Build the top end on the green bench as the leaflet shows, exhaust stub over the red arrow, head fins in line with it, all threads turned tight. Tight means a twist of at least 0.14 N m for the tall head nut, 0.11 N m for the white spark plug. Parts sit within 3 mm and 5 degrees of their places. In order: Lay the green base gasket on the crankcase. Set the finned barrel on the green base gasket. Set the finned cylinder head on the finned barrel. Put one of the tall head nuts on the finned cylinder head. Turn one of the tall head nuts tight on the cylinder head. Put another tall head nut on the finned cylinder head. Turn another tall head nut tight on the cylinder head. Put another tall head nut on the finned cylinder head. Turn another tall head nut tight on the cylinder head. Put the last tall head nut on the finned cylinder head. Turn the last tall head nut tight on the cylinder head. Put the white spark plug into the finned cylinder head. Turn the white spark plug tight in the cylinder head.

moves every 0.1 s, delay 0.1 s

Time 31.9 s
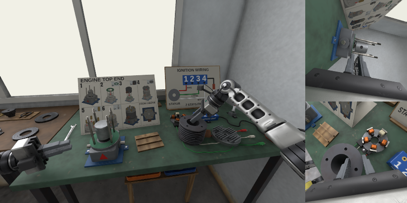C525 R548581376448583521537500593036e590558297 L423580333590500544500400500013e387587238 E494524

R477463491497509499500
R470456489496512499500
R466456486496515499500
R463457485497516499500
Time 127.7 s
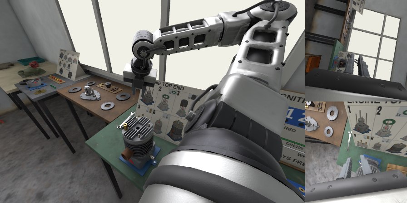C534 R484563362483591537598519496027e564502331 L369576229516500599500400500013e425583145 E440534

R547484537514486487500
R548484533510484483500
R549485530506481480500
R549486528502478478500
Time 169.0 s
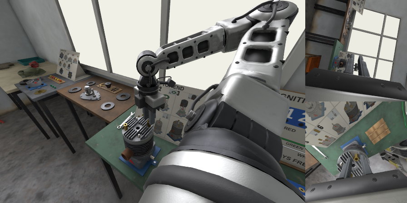C534 R495578333500600500562500421027e564502332 L369576229516500599500400500013e425583145 E440534

R506481523506488501500
R510485536509481501500
R515486546512475500500
R519485551513471499500
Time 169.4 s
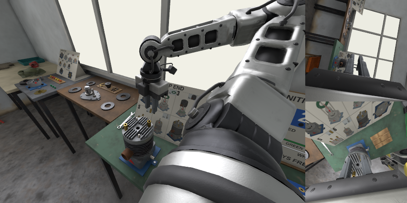C534 R497569343498600508574507433027e568500327 L369576229516500599500400500013e425583145 E440534

R523485550513468496500
R526485547513467493500
R529485543511467490500
R531485540509468488500
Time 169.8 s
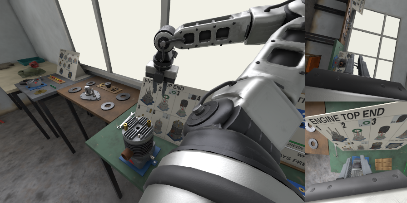C534 R507563363495597524596511474027e574500321 L369576229516500599500400500013e425583145 E440534

R534485536507468487500
R536485532505468486500
R539487527502468485500
R542489524500467485500
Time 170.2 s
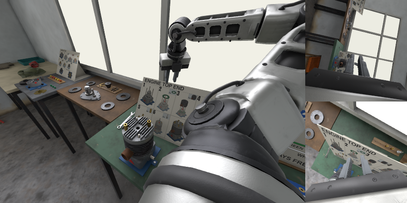C534 R521557379499595533598494521027e578501316 L369576229516500599500400500013e425583145 E440534

R544492520497467485500
R546497516495468486500
R548507511493468487500
R550515508491468489500
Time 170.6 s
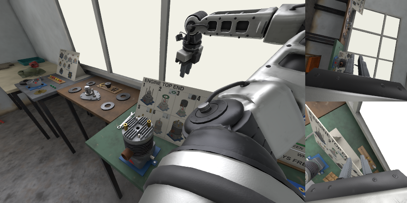C534 R540553388504596529574478563027e581503314 L369576229516500599500400500013e425583145 E440534

R550523504489468492500
R548528502488469495500
R545530499488472497500e505518504
R541528498489474499500
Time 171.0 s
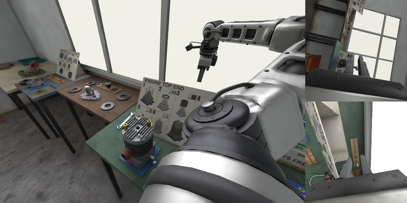C534 R561562390504599516535484592027e584508313 L369576229516500599500400500013e425583145 E440534

R534524498490478500500
R526519498492483501500
R516515498495490501500
R508512499498495500500
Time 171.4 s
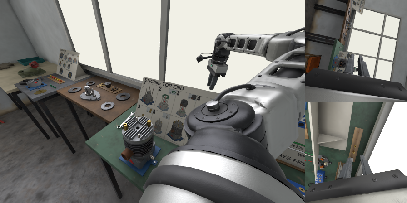C534 R576573389500600502504498600027e584514316 L369576229516500599500400500013e425583145 E440534

R503507500
hold
hold
hold
R500500500e498494501
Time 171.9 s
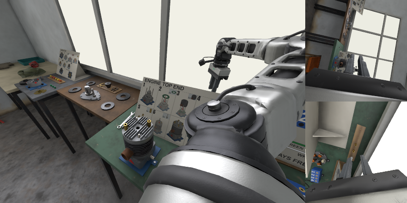C534 R578576388500600500499500600027e584515317 L369576229516500599500400500013e425583145 E440534

Re495486501
Re491479502
Re488476503
Re486476504
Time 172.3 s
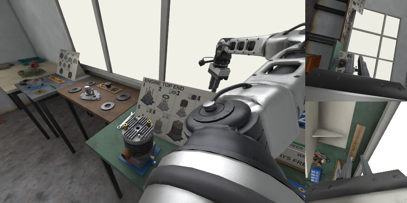C534 R578576388500600500499500600027e582510317 L369576229516500599500400500013e425583145 E440534

Re486479505
Re485481505
Re483481506
Re482482507
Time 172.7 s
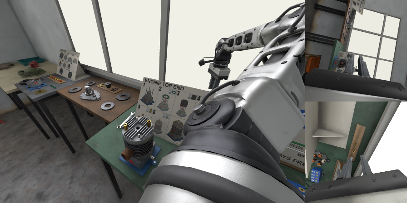C534 R578576388500600500499500600027e576501319 L369576229516500599500400500013e425583145 E440534

Re482484507
Re481486508
Re480487509
Re480489509
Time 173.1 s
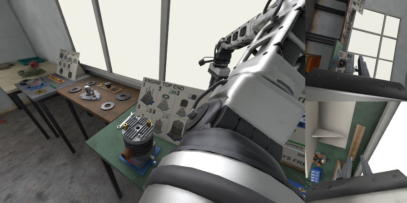C534 R578576388500600500499500600027e568494322 L369576229516500599500400500013e425583145 E440534

Re480490509
Re484493507
hold
hold
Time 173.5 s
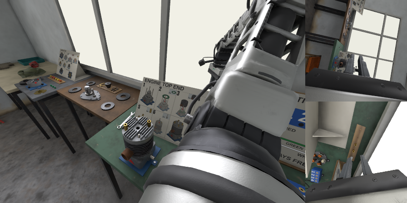C534 R578576388500600500499500600027e560490326 L369576229516500599500400500013e425583145 E440534

hold
R499508500
R499518500
R500532499499499500500
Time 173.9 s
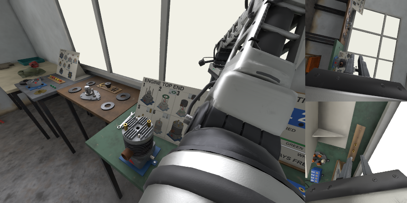C534 R578577388500600501499500600027e560490326 L369576229516500599500400500013e425583145 E440534

R500542499
R500549500
R500550500
R500544500
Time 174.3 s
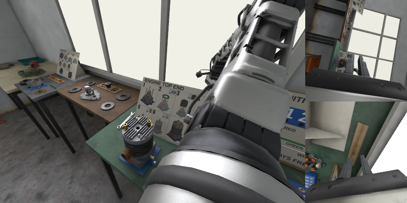C534 R578594388500600499499501600027e562498331 L369576229516500599500400500013e425583145 E440534

R500536500
R500526500
R500517499
R500507500
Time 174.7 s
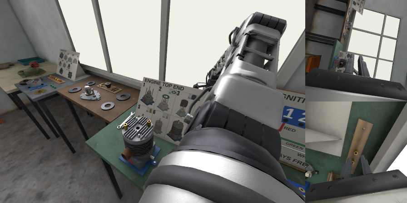C534 R578610388500600499499501600027e563508336 L369576229516500599500400500013e425583145 E440534

hold
hold
R500500500
R500501500500501500500
R500507500500502500500
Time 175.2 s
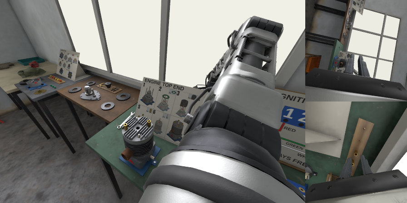C534 R578612388500600500499500600027e563509336 L369576229516500599500400500013e425583145 E440534

R500513500500503501500
R500520499500504501500
R500523499500504500500
R500521500
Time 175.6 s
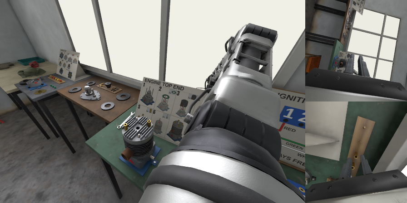C534 R578618388499600500503500600027e563513337 L369576229516500599500400500013e425583145 E440534

R500516500
R500508500501500500500
hold
hold
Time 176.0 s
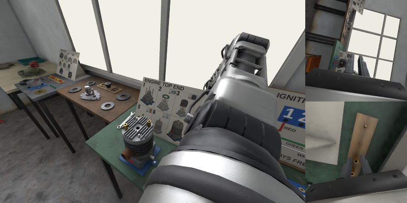C534 R578624388500600500505500600027e563518339 L369576229516500599500400500013e425583145 E440534

R500500500500500500482
hold
hold
hold
R500500500500500500495
R500500500500500500504
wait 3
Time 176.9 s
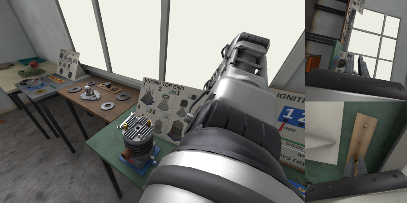C534 R578623388500600500505500600012e563517339 L369576229516500599500400500013e425583145 E440534

hold
R500491500
R500480500
R500464500
R500453500
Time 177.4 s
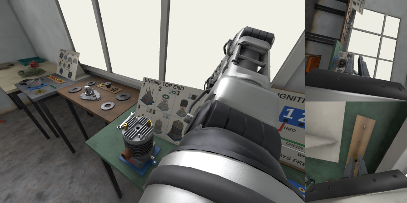C534 R578618388500600500505500600012e563514338 L369576229516500599500400500013e425583145 E440534

R500446500
R500444499e494465485
R499443500
R497444500501499500500
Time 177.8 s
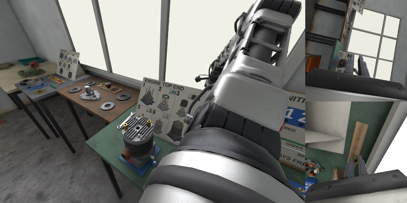C534 R578595388500600501505499600012e562500332 L369576229516500599500400500013e425583145 E440534

R492445500504494498500
R485446500507489497500
R478449500511485494500
R473453499513482493500
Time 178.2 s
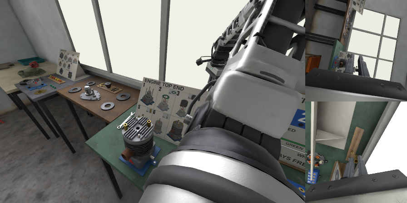C534 R573571388503600509494491599012e559485322 L369577229516500599500400500013e425583145 E440534

R474462498511483493500e512484463
R478470499509485495500e539507466
R482474501508487495500e545519473
R477471500509484494500e537521478
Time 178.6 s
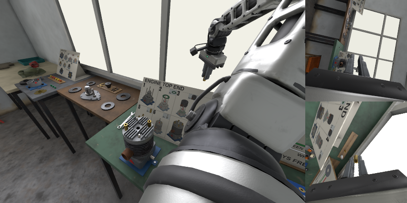C534 R563556388508596526469478592012e563478307 L369576230516500599500400500013e425583145 E440534

R467466498511479491500e529519482
R460464494511475489500e522517487
R456468492510472488500e519519496
R453478491508469488500e517524506
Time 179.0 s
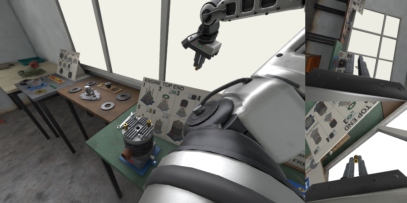C534 R548541386510590543438472573012e576486299 L369576230516500599500400500013e425583145 E440534

R451487489507468488500e514528516
R450497486504468489500e511531525
R449505484502468488500e505532533
R450512482499468488500e496522532
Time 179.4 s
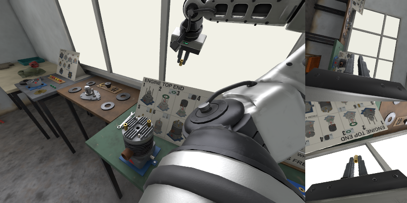C534 R527537381502584554408481534012e582497305 L369576229516500599500400500013e425583145 E440534

R451517479496468488500
R453519475493468489500
R456521471491468489500
R459522467489468490500
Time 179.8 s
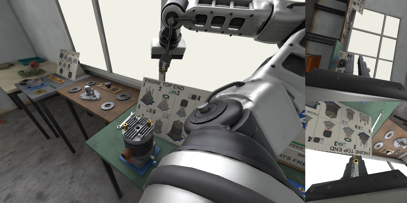C534 R507544371493588547401498488012e578504318 L369576230516500599500400500013e425583145 E440534

R462523464487469490500
R465525462485471489500
R468529462484472489500e467517535
R473530466484475490500e467522532
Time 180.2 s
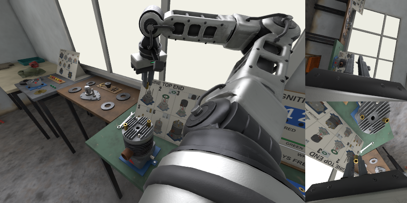C534 R491554356491597525417506445012e568509332 L369576229516500599500400500013e425583145 E440534

R480527471485480492500
R485524477488484494500
R488521483491488496500
R492519489494493498500
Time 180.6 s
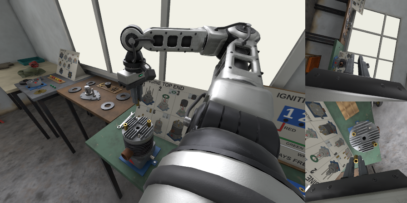C534 R483565344499600503436502423012e556513342 L369576229516500599500400500013e425583145 E440534

R497517495497497499500
R500512499
R500506500
hold
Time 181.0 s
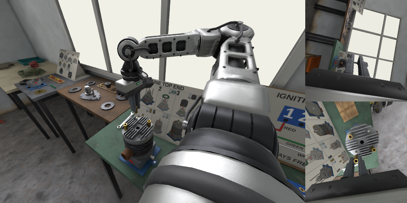C534 R481571342500600499440500420012e553512343 L369576229516500599500400500013e425583145 E440534

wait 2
R500501500
R500503500
R501505500
R501506500
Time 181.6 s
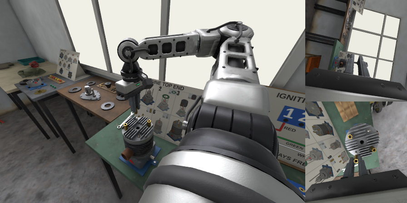C534 R481572342500600500440500420012e553512343 L369576229516500599500400500013e425583145 E440534

R500506500501500501500
R500506500
R500505500
R500506500
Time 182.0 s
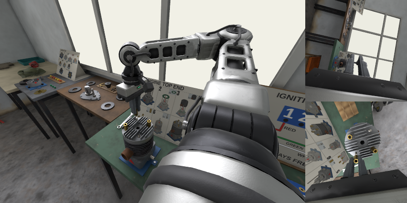C534 R481575342499600500440500420012e554514344 L369576229516500599500400500013e425583145 E440534

R500506500
R500506500
R500506500
R500506500
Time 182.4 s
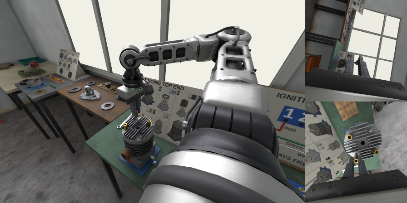C534 R481577342499600500440500420012e553515344 L369576229516500599500400500013e425583145 E440534

R500505500
R500506500
R500506500
R500506500
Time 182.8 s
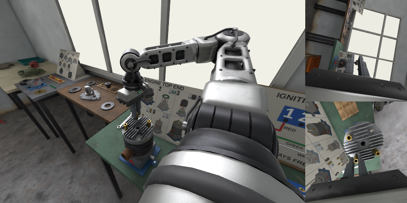C534 R481580342499600500440500420012e553516344 L369576229516500599500400500013e425583145 E440534

R500505500
R500500500
hold
hold
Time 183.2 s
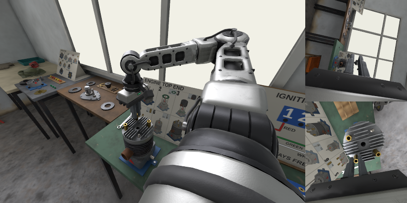C534 R481580342499600501440500420012e553516344 L369576229516500599500400500013e425583145 E440534

hold
hold
hold
R500500500500523500500
R500500500500545500500
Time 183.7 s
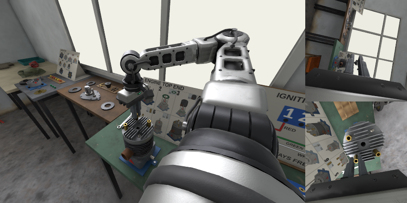C534 R481580342499600501437500422012e553516344 L369576229516500599500400500013e425583145 E440534

R500500500499554500500
R500500500499554500500
R500500500499555500500
R500500500500555500500
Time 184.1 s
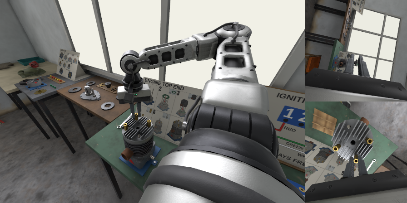C534 R481580342500600500401500489012e552513344 L369576229516500599500400500013e425583145 E440534

R500500500500555500500
R500500500500555501500
R500500500500555501500
R500500500500555500500
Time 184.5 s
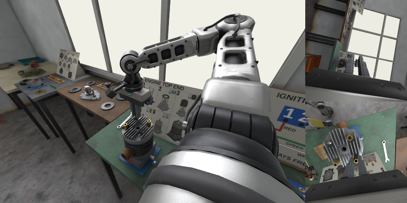C534 R481580342500600501424499565012e552508342 L369576229516500599500400500013e425583145 E440534

R500500500500555500500
R500500500500555501500e495483494
R500500500500555501500
R500500500499555500500
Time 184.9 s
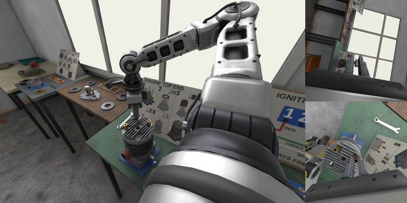C534 R481581342500600501494499600012e550502340 L369576229516500599500400500013e425583145 E440534

R500500500499555500500
R500500500500555500500
R500500500500555500500
R500500500500555500500
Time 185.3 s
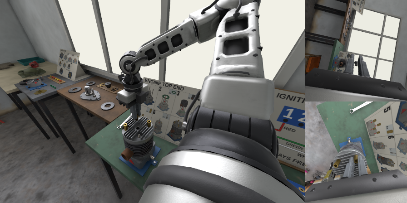C534 R481581342500600500568500573012e547495338 L369576229516500599500400500013e425583145 E440534

R500499500500555500500e488479488
R500499500500555500500
R500499500500555500500e491486491
R500499500500555501500e497494496
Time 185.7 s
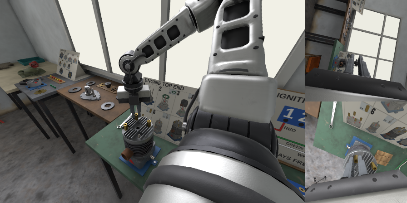C534 R481580342500600500600500501012e542487333 L369576229516500599500400500013e425583145 E440534

R500499500500555501500e500499499
R500499500500555500500e502502501
R500499500500555500500
R500499500500551501510
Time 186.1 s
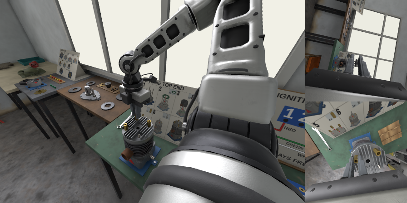C534 R481580342500600500569500428012e541486332 L369576229516500599500400500013e425583145 E440534

R500499500500533500509
hold
hold
hold
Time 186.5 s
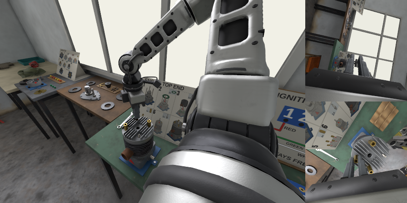C534 R481580342500600500536500407013e537482329 L369576229516500599500400500013e425583145 E440534

R500500500500500500500
hold
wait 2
R500500500500478500500e510511508
R500500500500455500500
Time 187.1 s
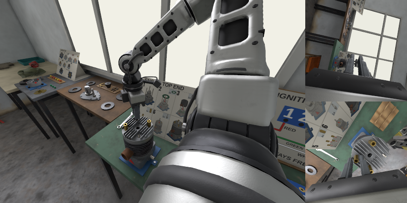C534 R481580342500600501536501407021e537482330 L369576229516500599500400500013e425583145 E440534

R500500501500446500500
R500500500500445500500
R500500500501445500500
R500500500501445500500
